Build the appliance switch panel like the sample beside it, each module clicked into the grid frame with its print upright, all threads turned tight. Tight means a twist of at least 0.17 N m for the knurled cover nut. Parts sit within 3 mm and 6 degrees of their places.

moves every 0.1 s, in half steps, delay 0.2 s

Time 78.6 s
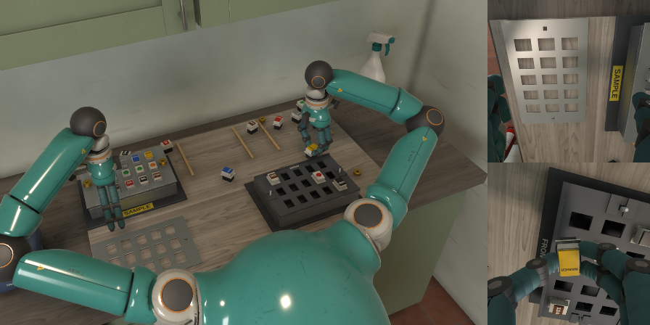C542 R543710500501600500574500433017t500483645i512517647m488517647e611677487 L416699444500600500469500595126t500576646i512426647m488426647e386669383

R460500421499418498500
R458500416500418500500e451488522
R456502412498420501500e444486522
R459510419497430499500
R464520432497444499500
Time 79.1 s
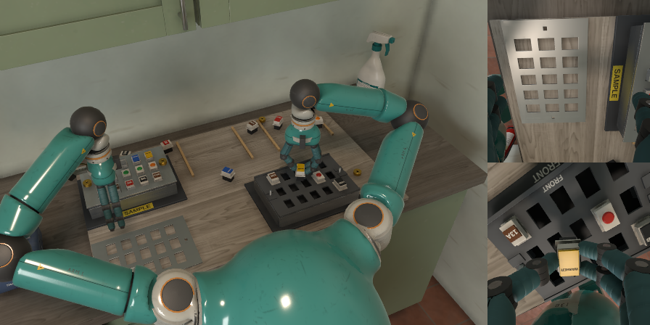C542 R532710478501600501600499505017t500483645i512517647m488517647e599675493 L416699444500600500469500595126t500576646i512426647m488426647e386669383

R477530460498468501500
R491532482498488501500
R499520496
hold
hold
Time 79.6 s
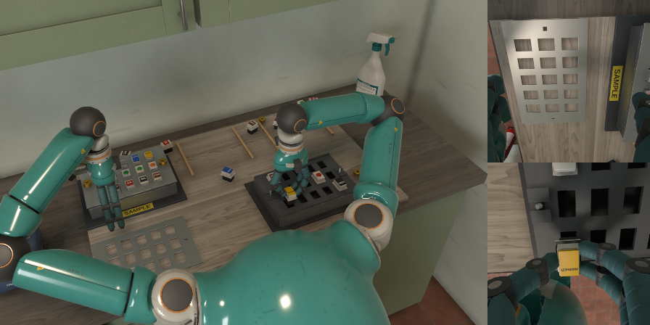C542 R526716466502600500592498540017t500483645i512517647m488517647e590676497 L416699444500600500469500595126t500576646i512426647m488426647e386669383

R500500500
hold
R501502504501502502500
R502504506503502501500
R501506504
hold
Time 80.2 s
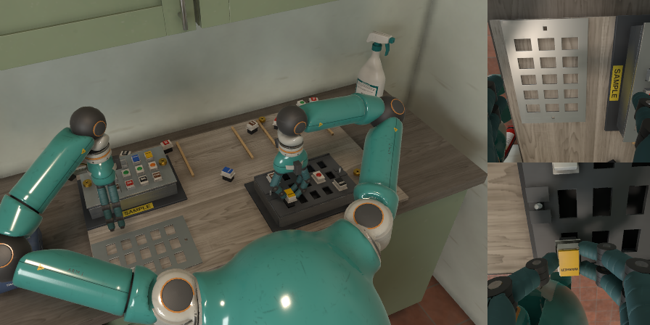C542 R526717466501600501592499539017t500483645i512517647m488517647e591677497 L416699444500600500469500595126t500576646i512426647m488426647e386669383

R498506501
R500508500
R500510500
R500510500
hold
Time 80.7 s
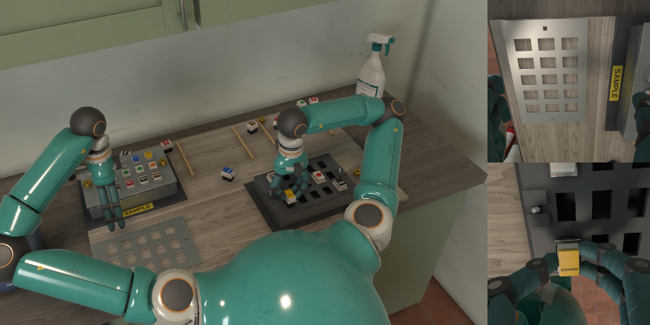C542 R526719466501600501592498539017t500483645i512517647m488517647e591678498 L416699444500600500469500595126t500576646i512426647m488426647e386669383

R500502500
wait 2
R500508500t500517493i500484494m500484494
R500518500t500522489i500480492m500480492
R500526500t500523489
R500530500i500480492m500480492
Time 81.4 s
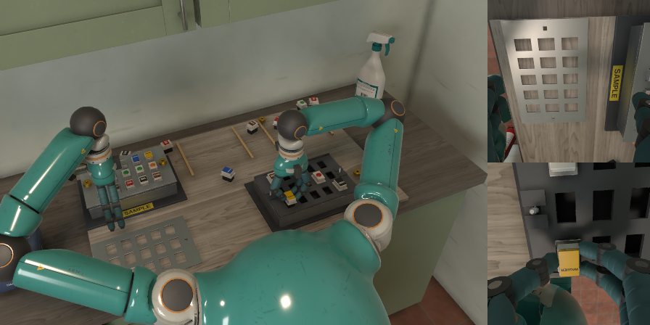C542 R526721466501600501592499539016t500483645i512517646m488517646e591679498 L417698444500600500469500595126t500576646i512426647m488426647e386669383

R500532500
R500538500
R501530502
R501528502t500518492i500486495m500486495
R500518500t500506498i500495499m500495499e504502500
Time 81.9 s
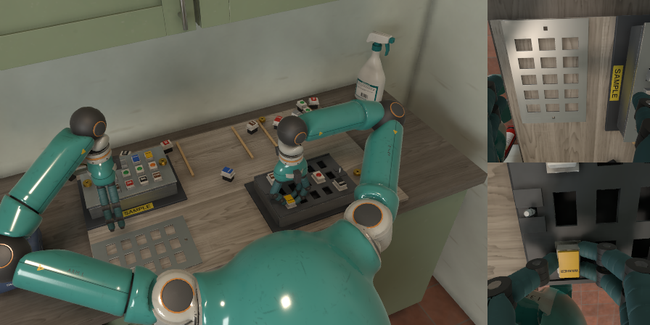C542 R526724466501600502592499539016t500483644i512516646m488516645e591680498 L417698444500600500469500595126t500576646i512426647m488426647e386669383

R500508500t500499500i500501500m500501500
R502498499t500498500i500502500m500502500
R500488500t500497500i500503500m500503500
R499474503t500497500i500503500m500503500
R494462507500496500500t500497500
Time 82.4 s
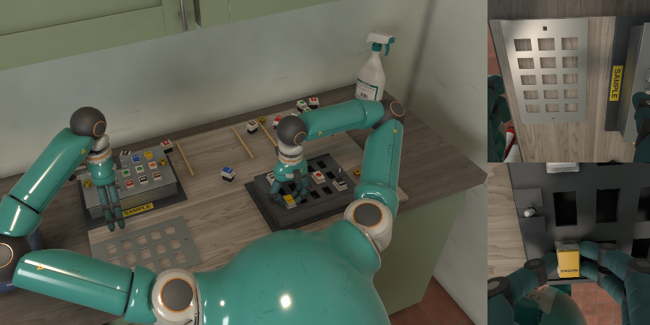C542 R526724466501600501592498539021t500481645i512518646m488518646e591679498 L416699444500600500469500595126t500576646i512426647m488426647e386669383

R475462523500490500500i500503501m500503501
R454468540500484500500t500498501e461494509
R438482555500478500500t500498501m500502501e455488507
R430494562500474500500i500502500e457484505
R430500567500470500500m500501500e452486504
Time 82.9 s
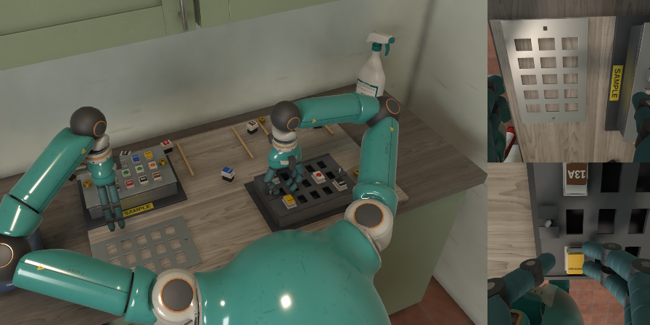C542 R519715473501600501588499547028t500477645i512522647m488522646e584677499 L416699444500600500469500595126t500576646i512426647m488426647e386669383

R428502568501468502500t500499500i500501500m500501500e447500508
R425502567501468502500e445490503
R427502566501468502500e442494502
R427500566501468502500e438500501
R429504565501470502500e436496497
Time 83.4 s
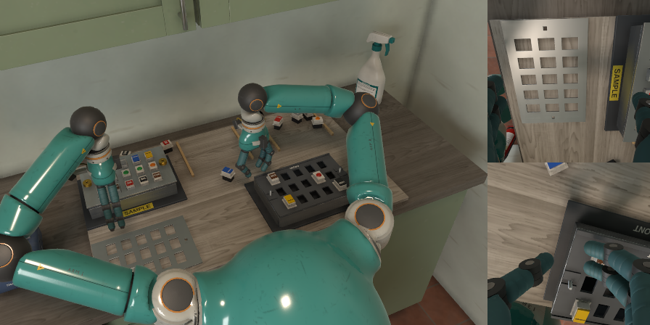C542 R499715491501600500571499570031t500476645i512523647m488523647e569674500 L416699444500600500469500595126t500576646i512426647m488426647e386669383

R435512558501476502500e444496495
R448522547501480502500
R469530530501486502500
R488532513503490501500
R499520503
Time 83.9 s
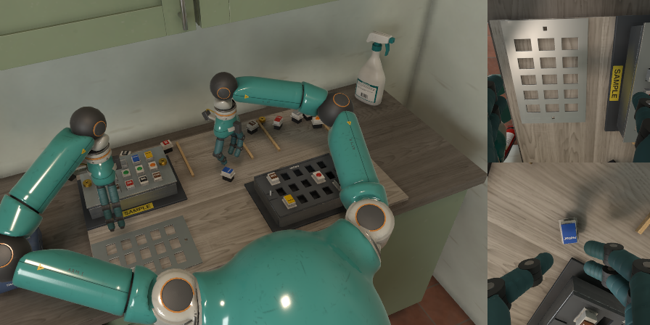C542 R482718506500600499553500585031t500475645i512523647m488523647e555676500 L416699444500600500469500595126t500576646i512426647m488426647e386669383

hold
hold
R501522497
R502544495498502501500
R502548495
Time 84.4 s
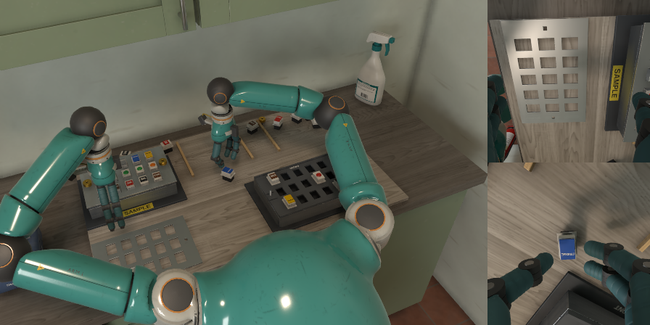C542 R482722506500600501550500586031t500475645i512523647m488523647e555678501 L416698444500600500469500595126t500576646i512426647m488426647e386669383

R501542497
R499524498
hold
R499500498
Rt500504500i500496500m500496500
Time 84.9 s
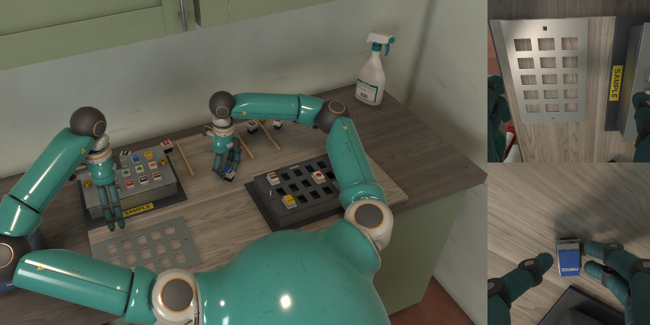C542 R482732506500600500551500586031t500475645i512523647m488523647e556682502 L416699444500600500469500595126t500576646i512426647m488426647e386669383

Rt500511500i500489500m500489500
Rt500503499i500497499m500497499
Rt500502500i500498500m500498500
Rt500503499i500497499m500498499
Rt500509497i500493498m500493498
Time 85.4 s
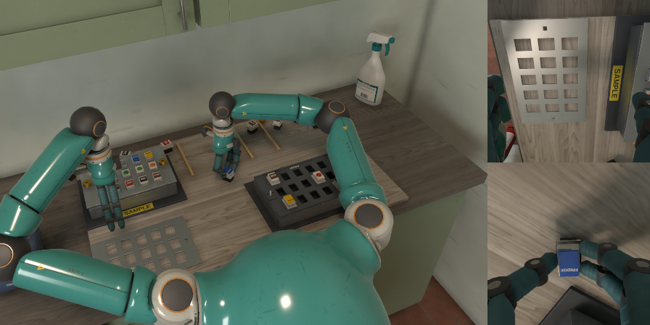C542 R482732505500600500551501586020t500481646i512518647m488518647e556682502 L416698444500600500469500595126t500576646i512426647m488426647e386669383

Rt500513496i500489497m500489497
Rt500513495
Ri500490497m500490497
hold
R500496500
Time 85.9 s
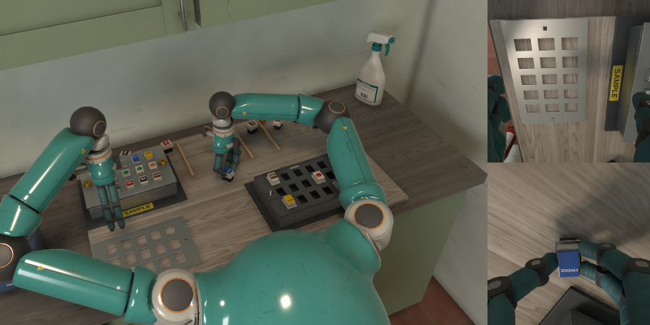C542 R482732505500600500551501586017t500483645i512517646m488517646e556682502 L416699444500600500469500595126t500576646i512426647m488426647e386669383

R500480500
R500458500
R502434499500504500500
R507418495500508500500
R529422480502514499500
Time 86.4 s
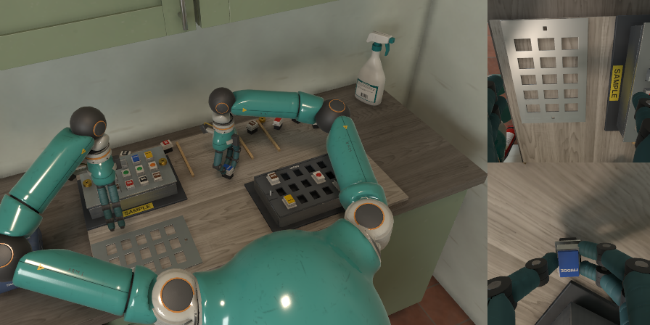C542 R482725505500600500551501586017t500483645i512517646m488517646e556678501 L416699444500600500469500595126t500576646i512426647m488426647e386669383

R552440464502520499500e548460490
R572468454500526500500e572470492
R582488446500528500500
R585500442499530498500
R586502442499532498500
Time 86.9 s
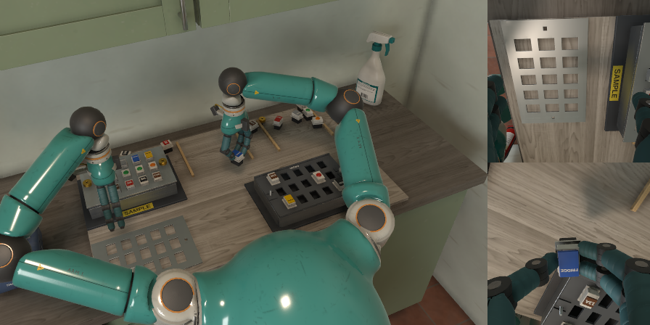C542 R492710499499600501564500577017t500483645i512517646m488517646e565670499 L416698444500600500469500595126t500576646i512426647m488426647e386669383

R585500442499532498500
R586500442499530498500
R586500440497528499500e581490470
R584502440497528499500e581492465
R576512448499524498500e573498466
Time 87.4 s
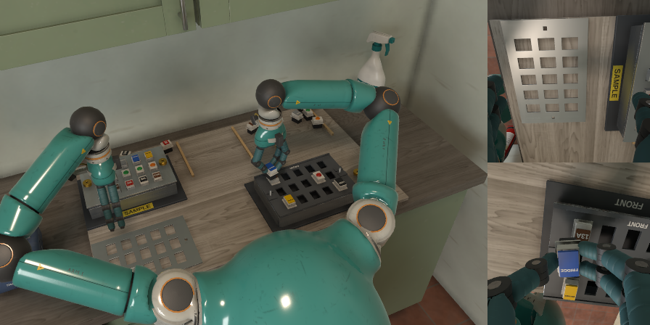C542 R518710481501600501585499553017t500483645i512517646m488517646e592667493 L416699444500600500469500595126t500576646i512426647m488426647e386669383

R565522457499518498500
R541530473499510498500
R515532490
R502520499
R500506500
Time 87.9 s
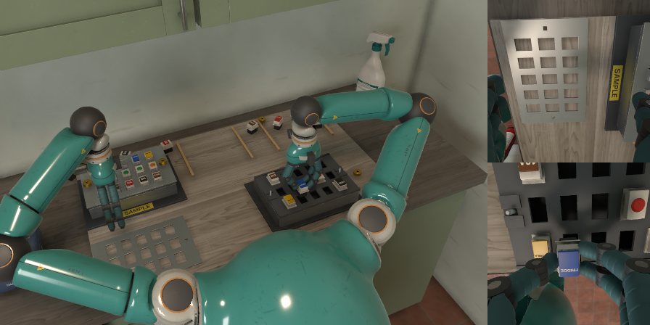C542 R535715470501600501592498538017t500483645i512517646m488517646e606669487 L417698444500600500469500595126t500576646i512426647m488426647e386669383

hold
hold
R501504502499500503500
R501508504499498503500
R501508504
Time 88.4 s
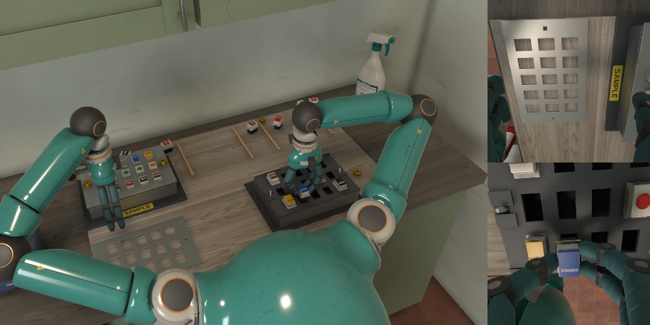C542 R535717470502600501592498539017t500483645i512517646m488517646e606670487 L416698444500600500469500595126t500576646i512426647m488426647e386669383

R501506502
R500508500
R500512500
hold
hold
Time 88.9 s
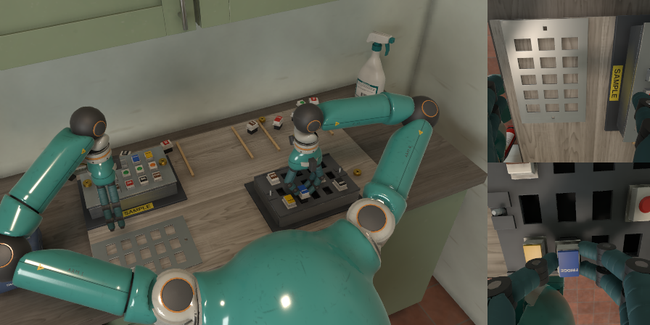C542 R535719470501600500592499539017t500483645i512517646m488517646e607671487 L416699444500600500469500595126t500576646i512426647m488426647e386669383

hold
R500508500t500518492i500485494m500485494
R502516499t500523489i500481492m500481492
R502518499t500523489
R500520500t500518492i500485494m500485494
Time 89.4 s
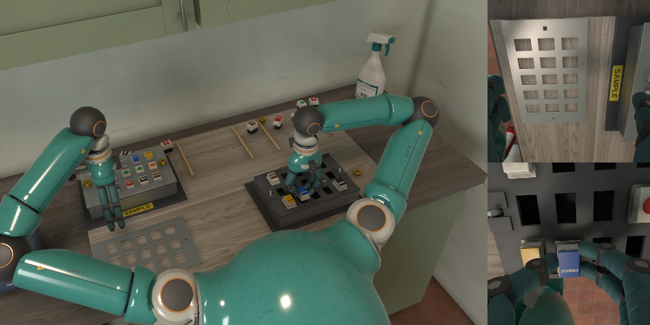C542 R535721470501600501592499539016t500483645i512516646m488516646e607671487 L416698444500600500469500595126t500576646i512426647m488426647e386669383

R500512500t500506498i500495499m500495499
R500502500t500499500i500501500m500501500
R500494500t500498500i500502500m500502500
R499486498t500499500i500500499m500501500
R491474493499500503500t500499500i500501500m500501500
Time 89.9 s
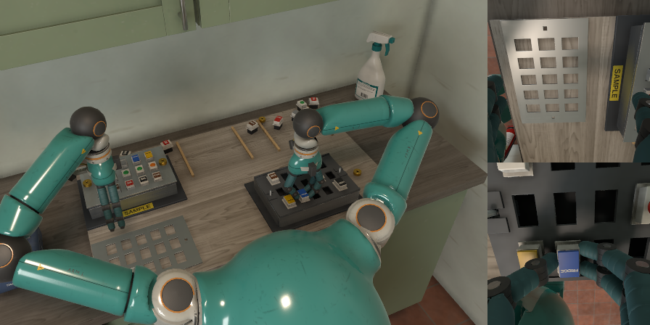C542 R535722470501600500592499539020t500481645i512518647m488518646e607672487 L416699444500600500469500595126t500576646i512426647m488426647e386669383

R480470487t500494500i500507500m500506500
R468480485t500489500i500514500m500512500
R464496484t500489500i500511500
R477510490m500507500e473490509
R495518498
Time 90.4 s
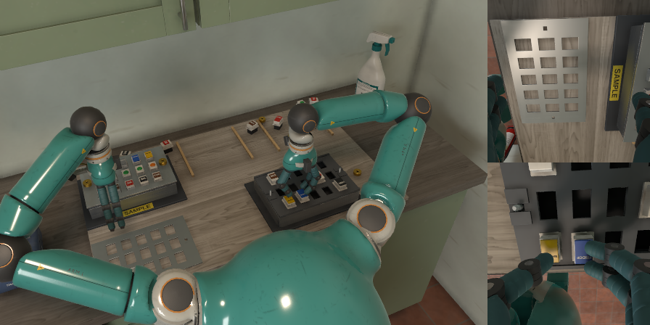C542 R530717468500600500592500539036t500474645i512527646m488526646e603669489 L416698444500600500469500595126t500576646i512426647m488426647e386669383

R506526504
R509536505i500501501
R508534503m500503502
R503524503i500504503m500505503
R498510501m500506504
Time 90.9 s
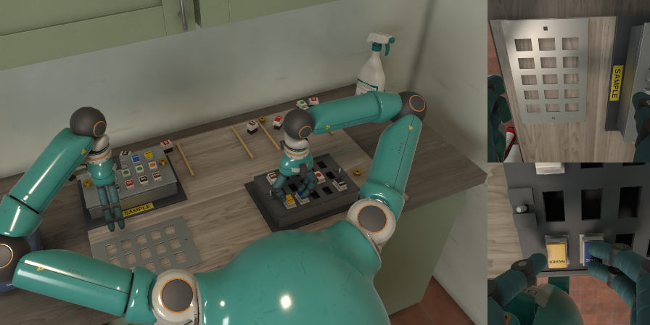C542 R529720467500600501592499539041t500469645i512527644m488526644e600669490 L417698444500600500469500595126t500576646i512426647m488426647e386669383

R496496500t500500501i500507504m500508504
R499480507
R507470523t500502500i500501501m500502501
R517474553499504503500t500504499i500494498m500494498
R526488580500506500500t500502500i500496499m500496499
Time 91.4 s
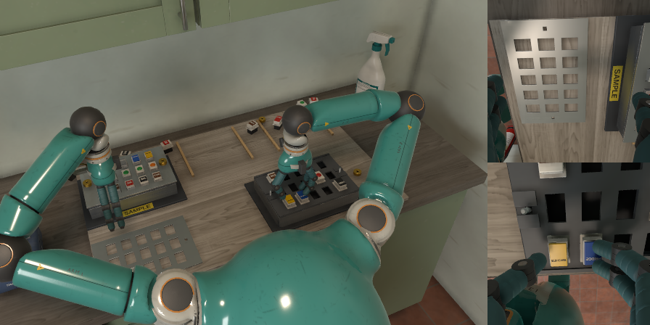C542 R529716469500600500592500539047t500469646i512533648m488533648e600668490 L416699444500600500469500595126t500576646i512426647m488426647e386669383

R531496598500506500500
R531500604500508500500e532516487
R531500604502510499500
R531500604502508499500
R533502603502508499500
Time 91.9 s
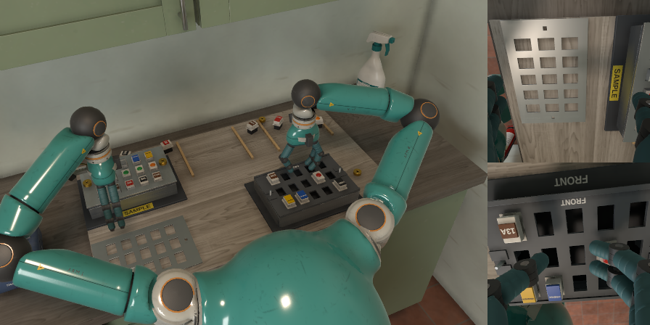C542 R537714495499600499595501533041t500471646i512529647m488529647e609674487 L417699444500600500469500595126t500576646i512426647m488426647e386669383

R531502604502510499500
R530500602502510499500
R530500602502510499500
R530500602502510499500e478502515
R528502603500510500500e471500518
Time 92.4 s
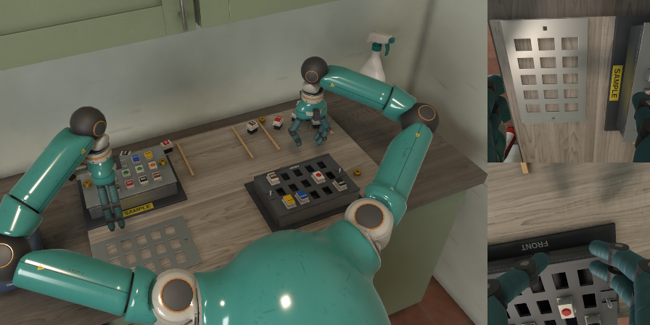C542 R545715523500600499597500524041t500471646i512529647m488529647e608677489 L416698444500600500469500595126t500576646i512426647m488426647e386669383

R528500603503510501500
R528500603502508499500
R528500603502508499500
R526502602502508499500
R524510592502506499500
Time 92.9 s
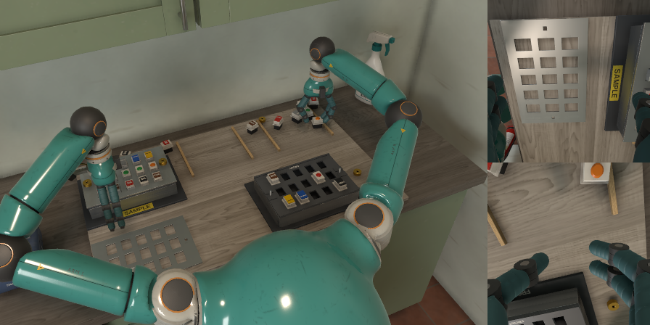C542 R554715552499600499599501515041t500471646i512529647m488529647e597678495 L417699444500600500469500595126t500576646i512426647m488426647e386669383

R519518579502506499500
R512526551
R503532525502502499500
R499524509
hold
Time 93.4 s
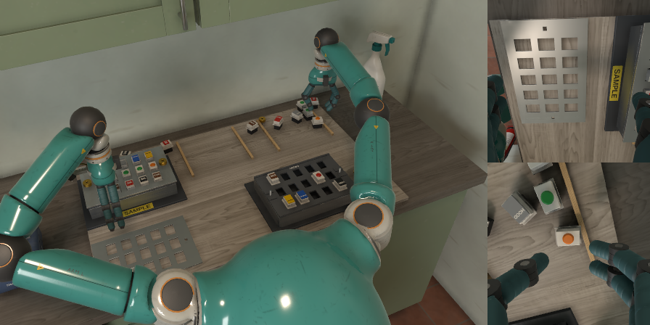C542 R558720569500600499599501511041t500471646i512529647m488529647e582681501 L416699444500600500469500595126t500576646i512426647m488426647e386669383

R498500501503500501500
hold
hold
R496522501
R494542502499498498500
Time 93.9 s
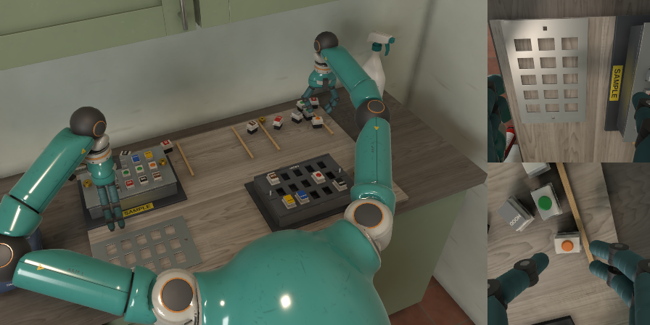C542 R558721569499600500599501511041t500471646i512529647m488529647e583682501 L417698444500600500469500595126t500576646i512426647m488426647e386669383

R496546501
R498538501502498499500t500505500i500495500m500495500
R500522500t500508500i500492500m500492500
R500508500t500504499i500496499m500496499
Rt500503500i500497500m500497500
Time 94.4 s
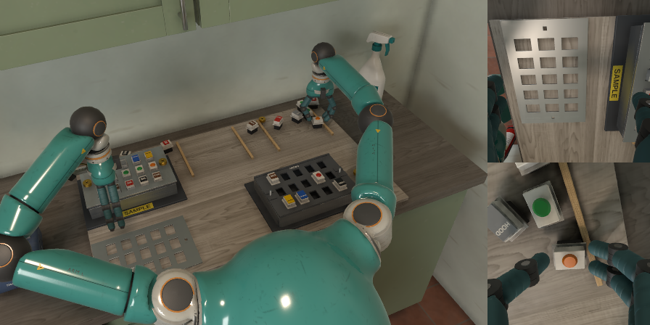C542 R558731569500600500599500512034t500475646i512525647m488525647e586686501 L417699444500600500469500595126t500576646i512426647m488426647e386669383

Rt500501500m500498500
Rt500505499i500496499m500496499
R500500500t500510497i500492498m500492498
Rt500514495i500489497m500490497
hold
Rm500490497
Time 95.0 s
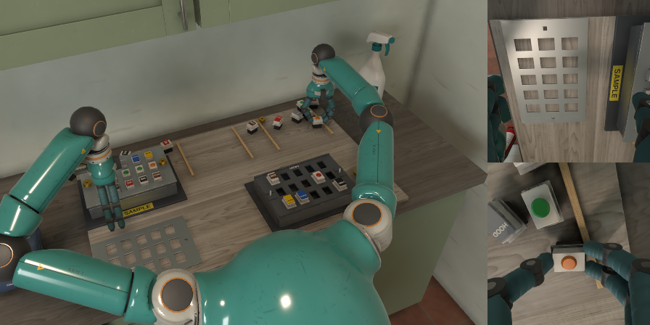C542 R557731570500600501599500512028t500478645i512522647m488522646e586686501 L417698444500600500469500595126t500576646i512426647m488426647e386669383

R500496500
R500480500i500489497
R500458500
R499432498500504500500
R499416492500512500500
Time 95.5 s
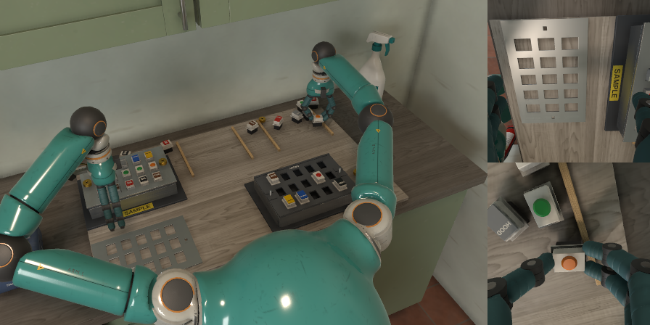C542 R558727570500600501599500512027t500478645i512522647m488522646e584684501 L417698444500600500469500595126t500576646i512426647m488426647e386669383

R498422464498524501500
R499442434497536499500
R502470415499542498500e592482465
R502490404500546500500
R500500399498550501500
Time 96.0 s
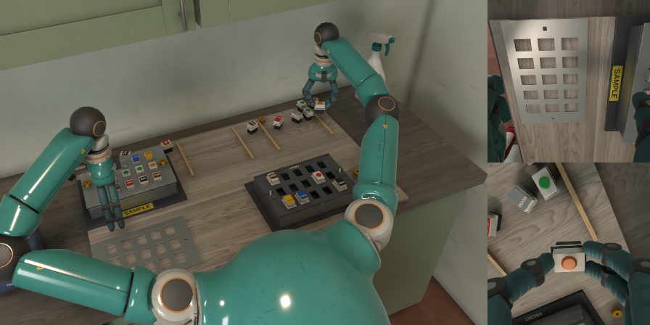C542 R557710557501600501599499487027t500478645i512522647m488522646e593676496 L417698444500600500469500595126t500576646i512426647m488426647e386669383

R499502395497554499500
R499502395497554499500
R499502395498556501500
R499500395498554501500
R498500393498552501500
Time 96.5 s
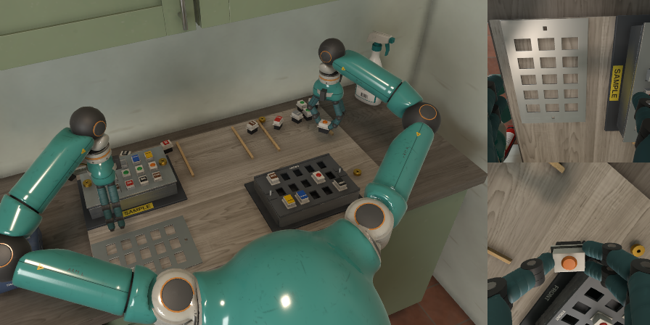C542 R558710529501600500581499441027t500478645i512522647m488522646e613676485 L416699444500600500469500595126t500576646i512426647m488426647e386669383

R498500393498550501500
R499502395497548499500
R500510403497542499500
R499522416498532501500
R498530447498520501500
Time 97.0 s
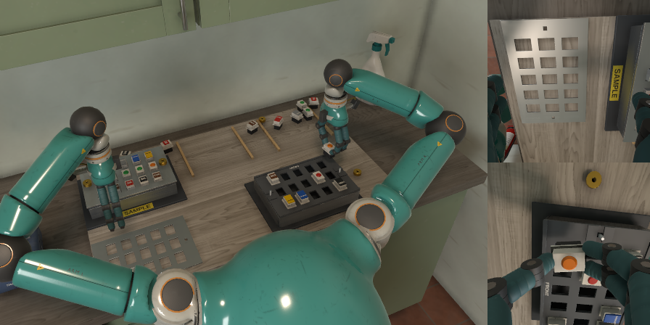C542 R558711500502600500547499412027t500478645i512522647m488522646e623676476 L416699444500600500469500595126t500576646i512426647m488426647e386669383

R499534477
R500524494
R500508500498500501500
hold
hold
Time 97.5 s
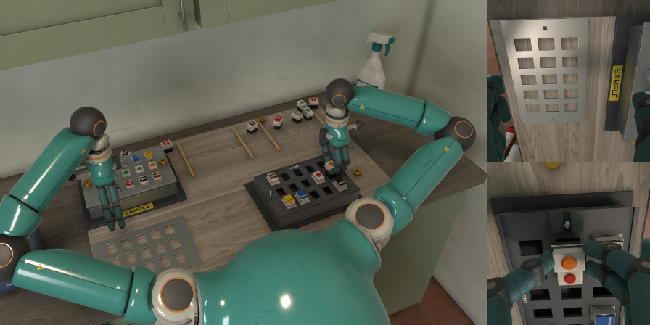C542 R558717493502600499539499408027t500478645i512522647m488522646e626677473 L416699444500600500469500595126t500576646i512426647m488426647e386669383

R500502500498498501500
R503504501496498501500
R503506501
R501506502
R500508500
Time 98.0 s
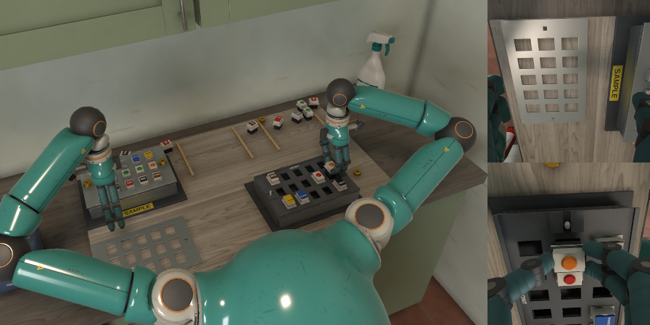C542 R558718493501600497540497408027t500478645i512522647m488522646e627677473 L417699444500600500469500595126t500576646i512426647m488426647e386669383

R500510500
R500508500
hold
hold
hold
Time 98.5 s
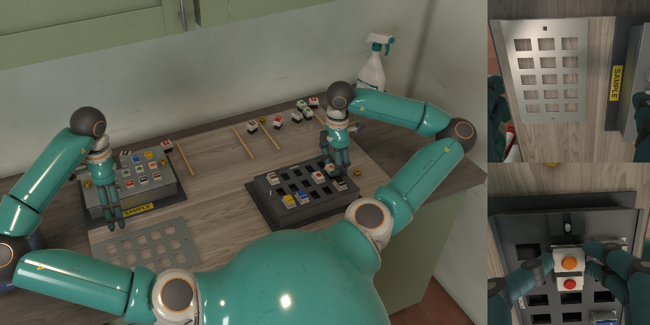C542 R558720493501600497540497408027t500478645i512522647m488522646e627678472 L417699444500600500469500595126t500576646i512426647m488426647e386669383

R500508500t500519493i500484494m500485495
R500514500t500524490i500480492m500481493
R500518500m500480493
R500520500t500518493i500485495m500485495
R500512500500498500500t500506498i500495499m500495499
R500500500t500499500i500501500m500501500
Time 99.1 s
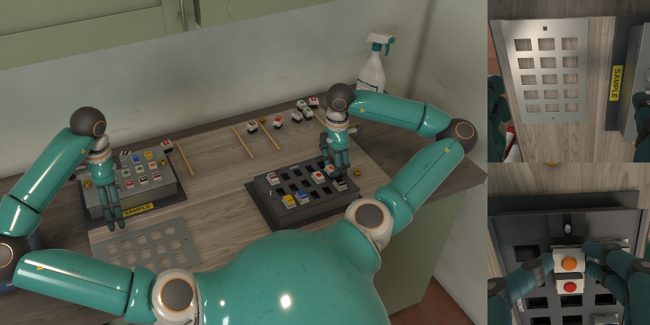C542 R558722493501600498540497408026t500478645i512521646m488521646e627678472 L417698444500600500469500595126t500576646i512426647m488426647e386669383

R500494500500500500500t500498500i500502500m500503500
R499484503t500499500i500501500m500501500
R495474509503500501500t500499500i500501500m500501500
R490472517505500502500t500494500i500506500m500506500
R486484529t500493500e484490513
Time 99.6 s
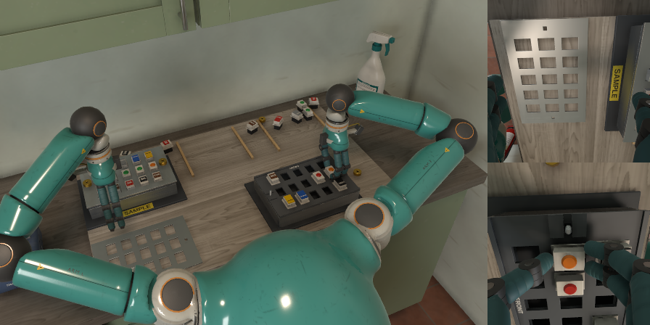C542 R558720494501600498540498408031t500476645i512524646m488524646e627678473 L417699444500600500469500595126t500576646i512426647m488426647e386669383

R484498536i500506500
R490508523m500503500
R498518505
R502526495
R505534491m500502501
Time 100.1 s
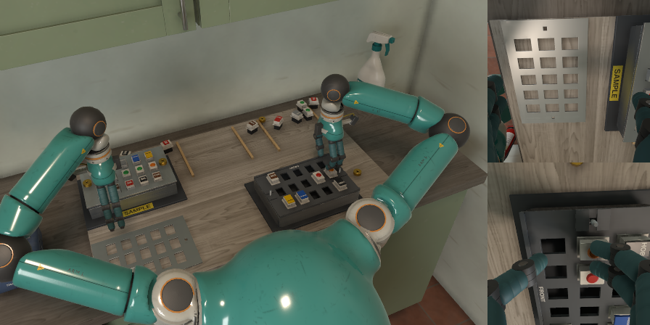C542 R555718500500600500540500408043t500469645i512530646m488530646e623676476 L416699444500600500469500595126t500576646i512426647m488426647e386669383

R504534494m500504502
R501522497i500505503m500505503
R499508503i500506504m500507504
R499492507i500508504m500508504
R498480505i500508503m500508503
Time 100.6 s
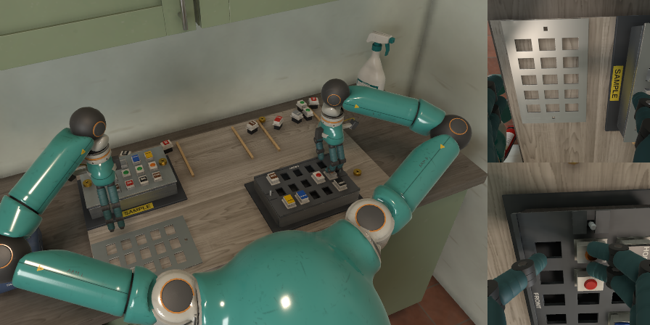C542 R555720499500600499540499408040t500469645i512526644m488526644e624677476 L416699444500600500469500595126t500576646i512426647m488426647e386669383

R500468500m500506501
R501454497i500499499m500499499
R500448500i500497499m500497499
R500454500
R500468500i500498499
